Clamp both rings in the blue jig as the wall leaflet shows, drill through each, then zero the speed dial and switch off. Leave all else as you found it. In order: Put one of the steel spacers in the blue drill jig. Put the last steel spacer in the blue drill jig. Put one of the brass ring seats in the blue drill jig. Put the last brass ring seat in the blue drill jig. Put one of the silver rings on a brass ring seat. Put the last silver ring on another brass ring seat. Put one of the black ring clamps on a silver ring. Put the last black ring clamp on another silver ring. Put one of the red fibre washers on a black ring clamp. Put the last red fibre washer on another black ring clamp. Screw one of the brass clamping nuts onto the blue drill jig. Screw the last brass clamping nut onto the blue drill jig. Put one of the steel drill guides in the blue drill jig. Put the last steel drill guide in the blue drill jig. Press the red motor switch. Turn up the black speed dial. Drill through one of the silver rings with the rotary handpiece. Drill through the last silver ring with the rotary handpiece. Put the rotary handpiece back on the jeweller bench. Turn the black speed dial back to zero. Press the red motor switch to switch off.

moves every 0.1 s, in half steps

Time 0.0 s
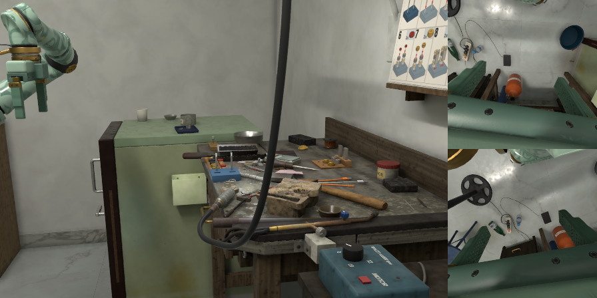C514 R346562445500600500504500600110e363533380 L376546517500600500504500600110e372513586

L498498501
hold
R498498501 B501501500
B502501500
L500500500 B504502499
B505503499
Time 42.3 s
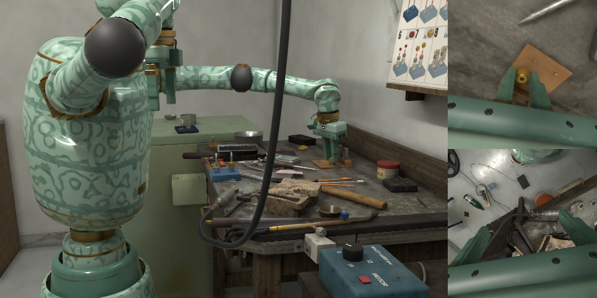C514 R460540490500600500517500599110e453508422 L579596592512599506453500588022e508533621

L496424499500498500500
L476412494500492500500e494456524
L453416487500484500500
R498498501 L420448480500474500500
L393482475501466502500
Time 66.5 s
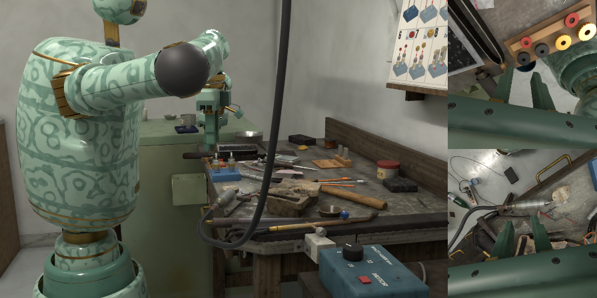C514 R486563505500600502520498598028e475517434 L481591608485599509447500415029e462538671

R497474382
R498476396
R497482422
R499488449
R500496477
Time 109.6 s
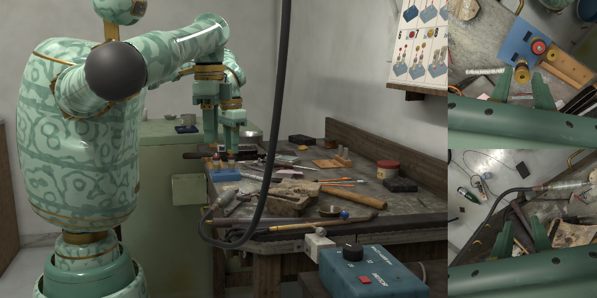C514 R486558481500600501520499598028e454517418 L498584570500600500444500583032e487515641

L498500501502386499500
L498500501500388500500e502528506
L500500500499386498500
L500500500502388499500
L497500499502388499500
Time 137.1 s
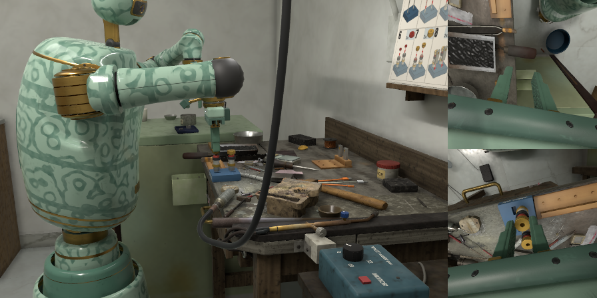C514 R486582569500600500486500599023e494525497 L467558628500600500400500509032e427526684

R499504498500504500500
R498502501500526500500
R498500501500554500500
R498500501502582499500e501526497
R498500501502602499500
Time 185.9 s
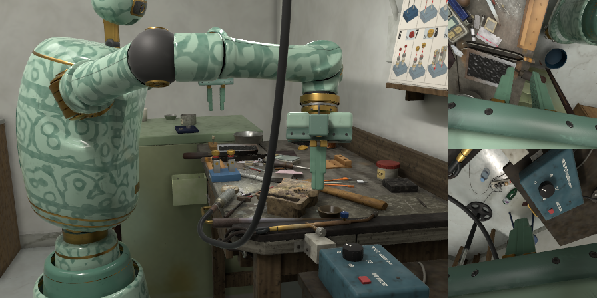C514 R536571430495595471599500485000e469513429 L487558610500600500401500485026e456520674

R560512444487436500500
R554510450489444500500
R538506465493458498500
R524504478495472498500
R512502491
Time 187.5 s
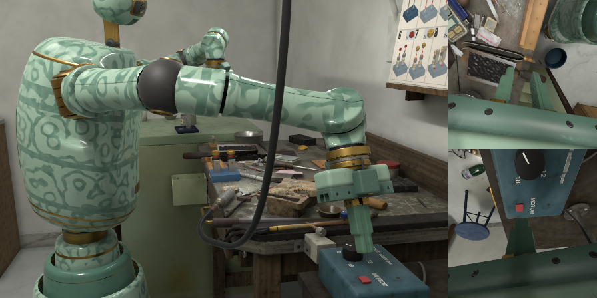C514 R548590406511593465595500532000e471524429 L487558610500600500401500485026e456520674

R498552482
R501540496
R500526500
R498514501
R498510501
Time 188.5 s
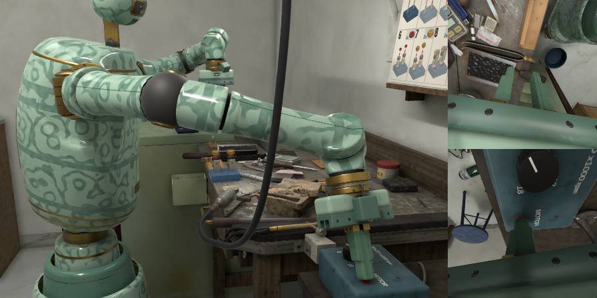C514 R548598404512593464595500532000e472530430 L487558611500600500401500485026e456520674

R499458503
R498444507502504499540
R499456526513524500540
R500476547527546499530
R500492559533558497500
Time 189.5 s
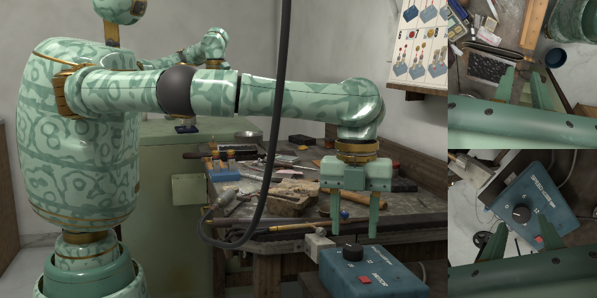C514 R549589425500600499594500465048e478527436 L487558611500600500401500485026e456520674

R499502509
hold
hold
hold
R499518498
R499536498
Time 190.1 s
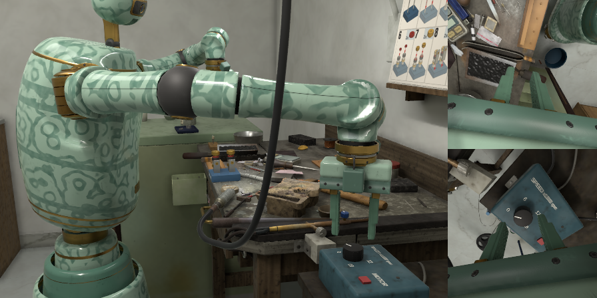C514 R549590426500600500593500463048e478528436 L487558611500600500401500485026e456520674

R499542498
R499536498499500498500
R499522498
R497506499500500500477
hold
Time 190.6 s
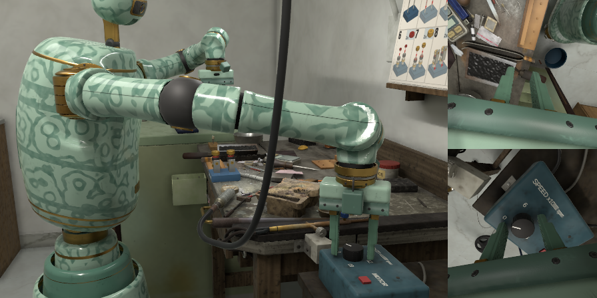C514 R549598425500600500593500463040e478532437 L487558611500600500401500485026e456520674

hold
hold
R498498501500504500500
R498498501499522498500
R498498501499542498500
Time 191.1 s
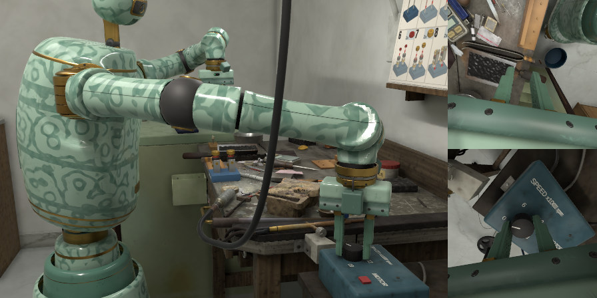C514 R549598425500600500590500457034e478532437 L487558610500600500401500485026e456520674

R498498501501566497500
R498498501501582496500
R498498501499590496500
R498498501499592496500
R498498501497592497500
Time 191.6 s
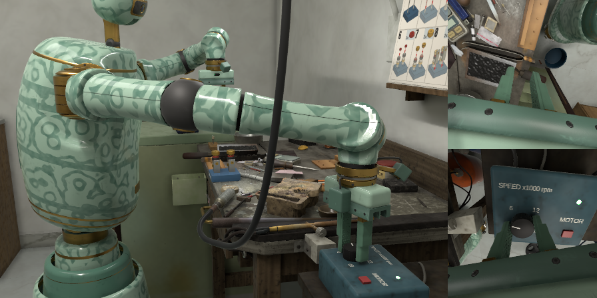C514 R549598425499600501537501407034e479533437 L487558610500600500401500485026e456520674

R498498501497592497500
R498498501497592497500
R498498501497590497500
R498498501497592497500
R498498501497592499500
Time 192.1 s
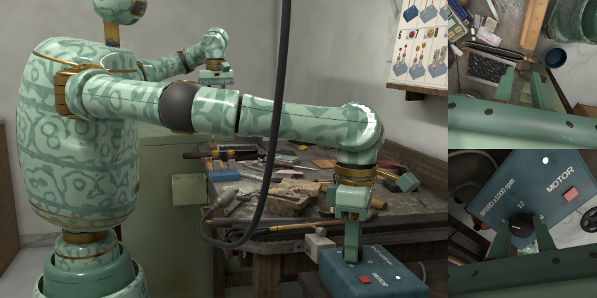C514 R549598425501600501452501412034e478534436 L487558610500600500401500485026e456520674

R498498501497590499500
R498498501497590499500
R498498501497590499500
R498498501499588498500
R498498501499574498500
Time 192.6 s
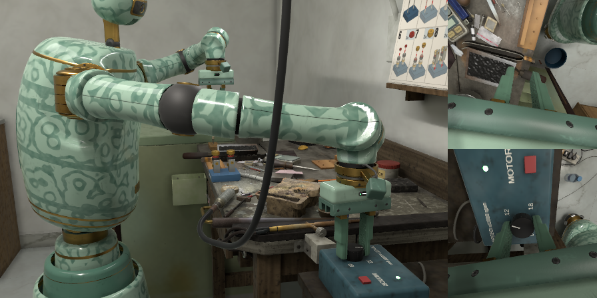C514 R549598425500600500402500478034e478534437 L487558611500600500401500485026e456520674

R498498501500554500500
R498498501500530500500
hold
hold
R496498501500500500514
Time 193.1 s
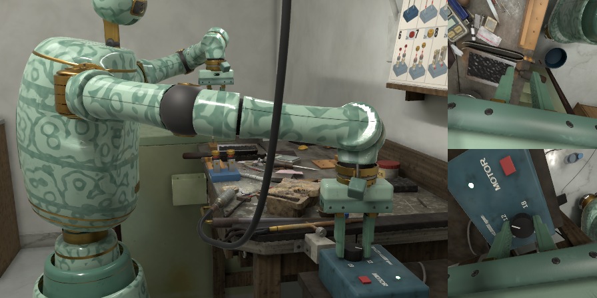C514 R549598425500600500400500504034e478535437 L487558611500600500401500485026e456520674

hold
hold
hold
R500496500
R500482500
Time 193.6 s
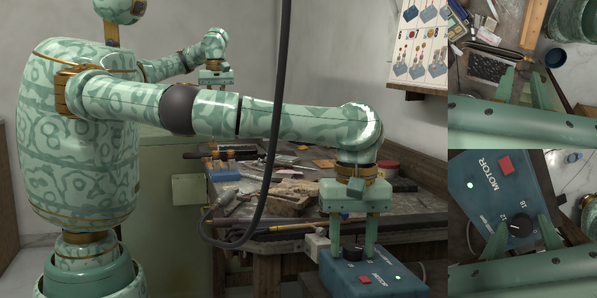C514 R549598425499600500400499504048e478535437 L487558611500600500401500485026e456520674

R500460500
R498432501
R494414506502500499492
R475426541506504498500
R452454579512508498500
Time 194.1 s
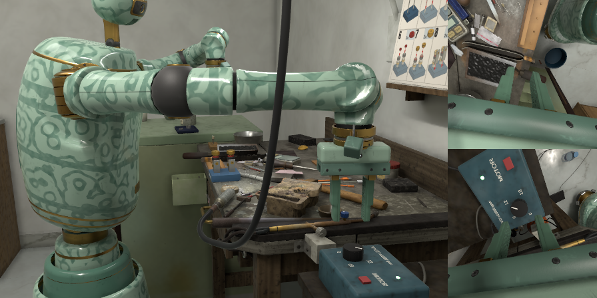C514 R546581429500600501400500505040e474526432 L487558611500600500401500485026e456520674

R438478599516510496500
R432494610518510498500
R430502613518510498500
R431502615518510498500
R429500615518510498500
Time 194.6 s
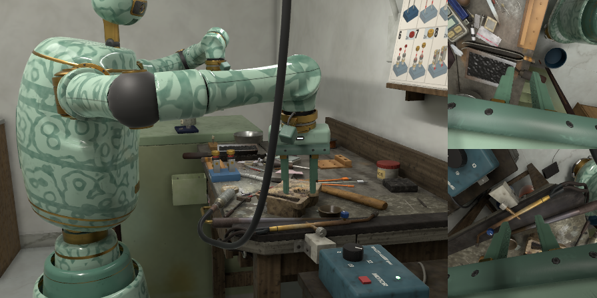C514 R528578458505599515401503515040e460529420 L487558611500600500401500485026e456520674

R429500615519510499500
R431500615519510499500
R432498616518510498500
R431498615518510498500
R429498615520510497500e508512505
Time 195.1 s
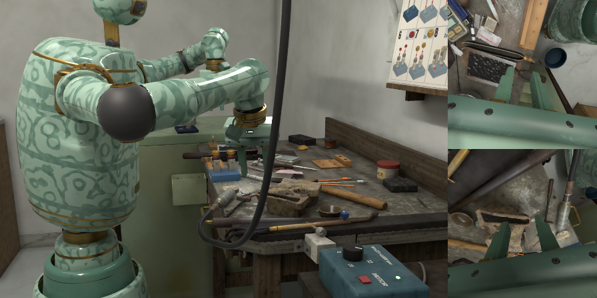C514 R508578488509596528403502525040e457533418 L487558611500600500401500485026e456520674

R431498615520510497500
R433504609518510498500
R450532584515506499500
R465558557511502500500
R481558528
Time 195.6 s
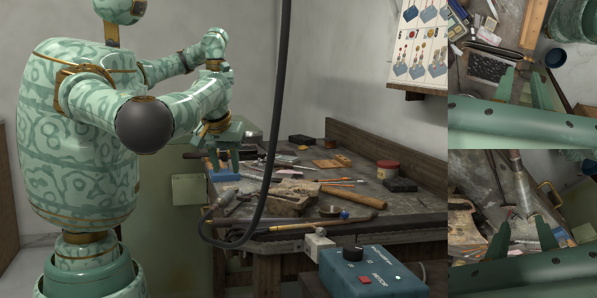C514 R493584512513591539405500532040e463540423 L487558611500600500401500485026e456520674

R493544509
R498522501
hold
R500500500
hold
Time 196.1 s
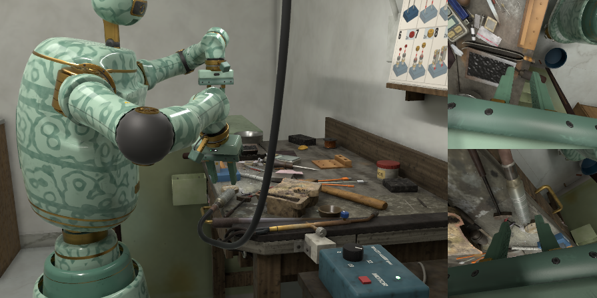C514 R493590513513591540405500532040e463543423 L487558611500600500401500485026e456520674

hold
R498500501
R498510501500500500494
R496528499498502501500
R496538499
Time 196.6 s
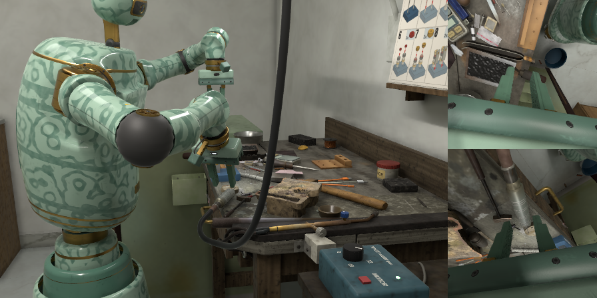C514 R492593513513591539405500533034e462545423 L487558611500600500401500485026e456520674

R497536499
R497532499e498508501
R497528499
R498520501
hold
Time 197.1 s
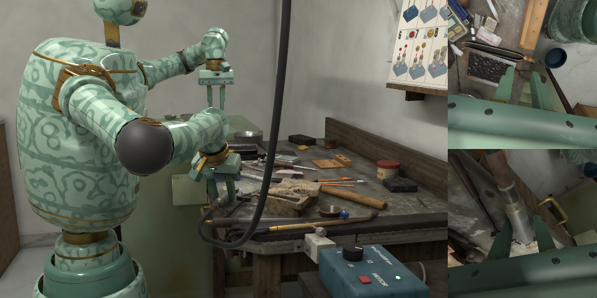C514 R492602513513591539406500533034e462548424 L487558611500600500401500485026e456520674

hold
hold
R500500500499500498482
hold
hold
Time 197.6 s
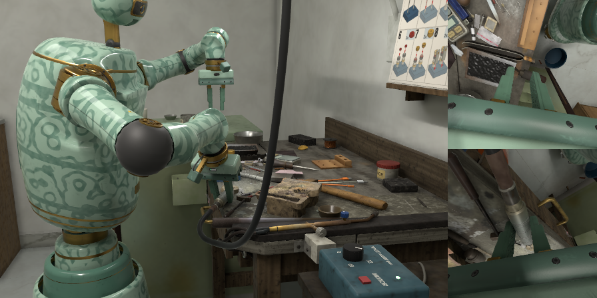C514 R492602513514591539406500533025e462548424 L487558611500600500401500485026e456520674

hold
R500492500
R500482500
R501468504500498500500
R502454510500496500500
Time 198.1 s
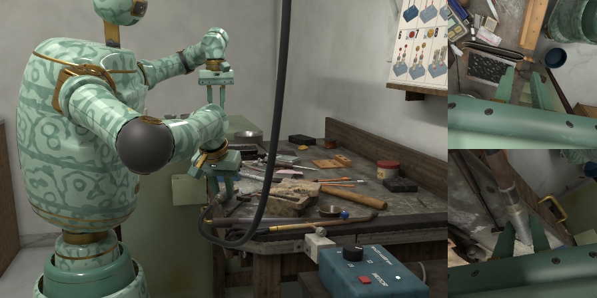C514 R492598513514591539405500532025e462547424 L487558611500600500401500485026e457520674

R505456526500486500500
R509476543501474502500
R512494555500466500500
R512498557502464499500
R512498555502466499500
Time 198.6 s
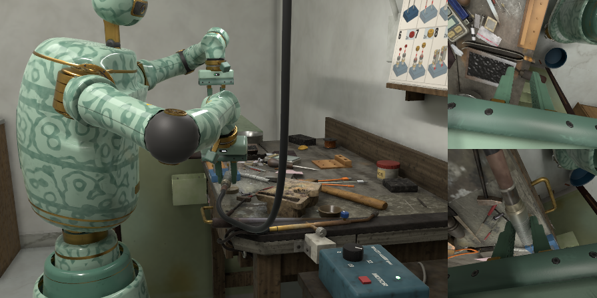C514 R495593525503591542400500508025e473546433 L487558611500600500401500485026e457520674

R512498555502466499500e544494552
R511498549502472499500
R509496535502480499500
R502498518500488500500
R500498506
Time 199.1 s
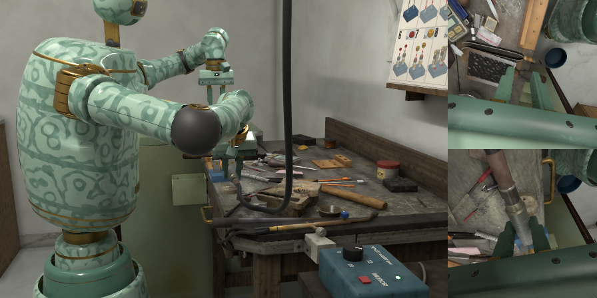C514 R497593536493590542401499485025e482545444 L487558611500600500401500485026e456520674

hold
hold
R506498506500498500500
R514498514
R517496517
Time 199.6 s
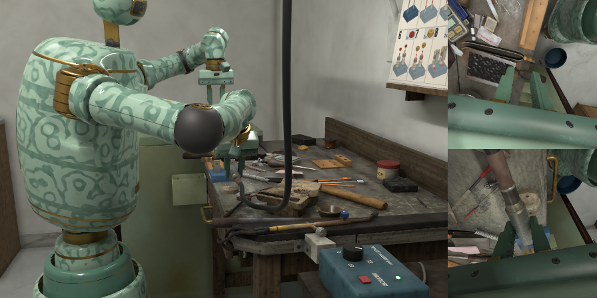C514 R499593538493590542401499484025e483545446 L487558611500600500401500485026e456520674

R517496517
R511496513501500497500
R506498511
R503498508
hold
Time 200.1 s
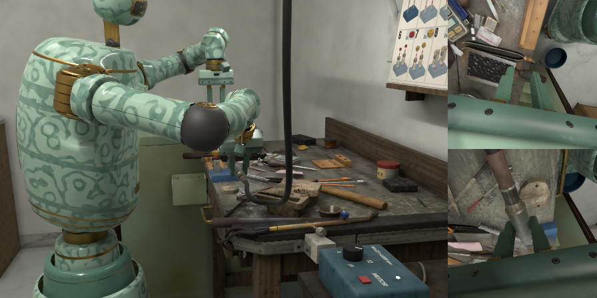C514 R502592541494590542401500485025e485545449 L487558611500600500401500485026e456520674

R499498503
R498498505
R498498505
R498498505
R499498504
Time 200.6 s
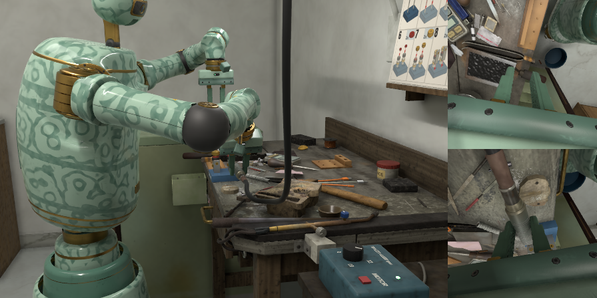C514 R502592542494590542401500485025e486545450 L487558611500600500401500485026e456520674

R499498504
hold
hold
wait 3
R498498505
R496498508
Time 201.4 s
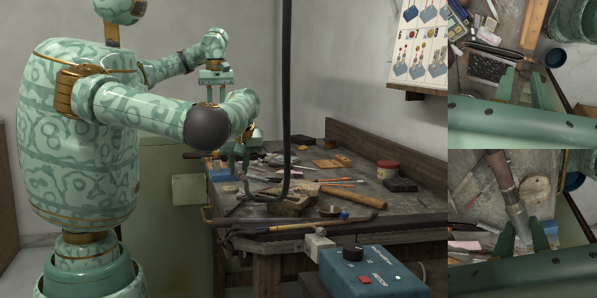C514 R502592543494590542401500485025e486545451 L487558611500600500401500485026e456520674

R497498510
R497498510
R498498507
hold
hold
R498498501
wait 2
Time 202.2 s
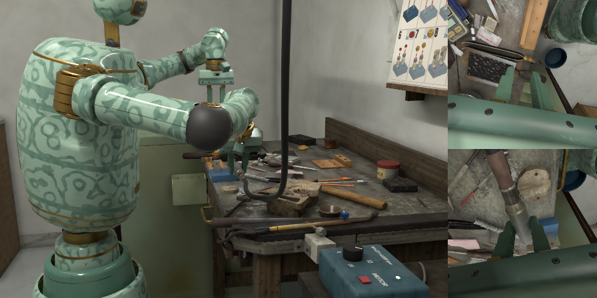C514 R501593545494590542401500485025e487545453 L487558611500600500401500485026e456520674

hold
hold
R499496503
hold
hold
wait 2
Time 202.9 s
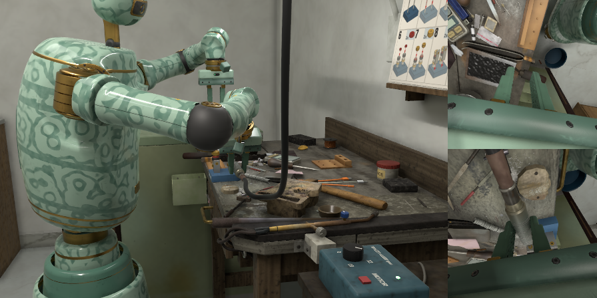C514 R501592545494590542401500485025e487545453 L487558610500600500401500485026e456520674

hold
hold
hold
hold
hold
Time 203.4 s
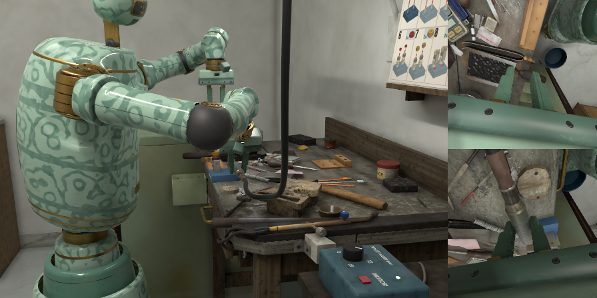C514 R501592545494590542401500485025e487545453 L487558610500600500401500485026e456520674

hold
hold
hold
hold
hold
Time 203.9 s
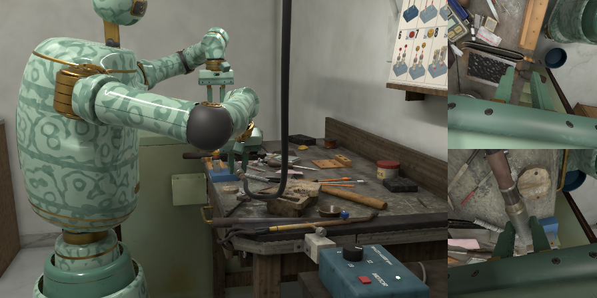C514 R501592545494590542401500485025e487545453 L487558611500600500401500485026e456520674

hold
hold
hold
hold
hold
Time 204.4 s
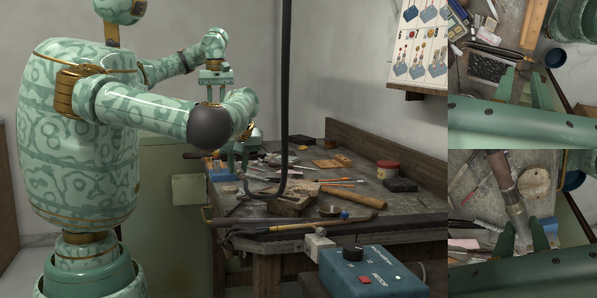C514 R501592545494590542401500485025e487545453 L487558611500600500401500485026e456520674

hold
hold
hold
hold
hold
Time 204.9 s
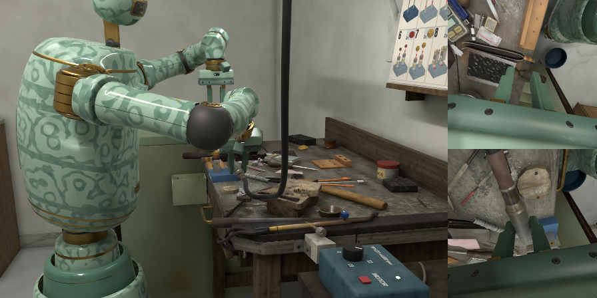C514 R501592545494590542401500485025e487545453 L487558611500600500401500485026e456520674

hold
hold
hold
hold
hold
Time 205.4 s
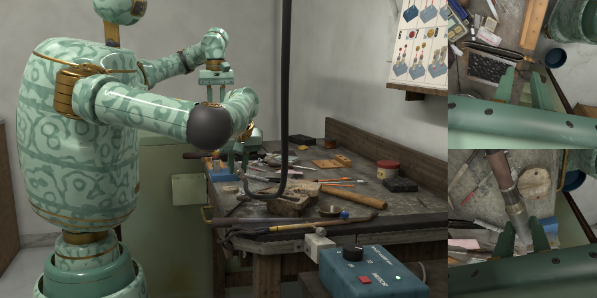C514 R501592545494590542401500485025e487545453 L487558611500600500401500485026e456520674

hold
hold
hold
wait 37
R500500494
R501500485
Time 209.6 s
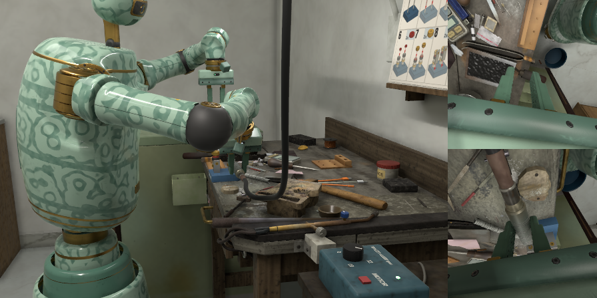C514 R502593545494590542401500485025e487545453 L487558611500600500401500485026e456520674

R501498478
R500498477
R489498476
R473498478
R458496483
